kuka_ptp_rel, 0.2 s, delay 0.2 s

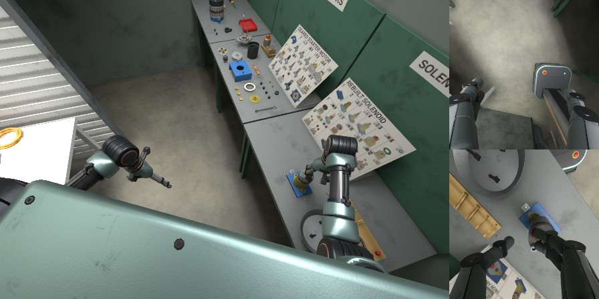R joints 13 3 85 -5 -99 -83, 485 -284 941, -1 -13 -99, 15 98 -13, 32, tips 0 -25 146, 12 23 147, -12 24 147. L joints -27 44 123 38 -88 113, 293 360 979, 0 0 -100, 0 -100 0, 126, tips 0 75 145, 12 -74 147, -12 -74 147. Torso joints 915. Base. Camera 117 18 1660, 49 12 -86, 25 -97 0

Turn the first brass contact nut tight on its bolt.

R: PTP_REL {A1 0.26, A2 0.34, A3 -0.52, A4 2.84, A5 -1.61, A6 24.58}
R: GRIP(32.3)
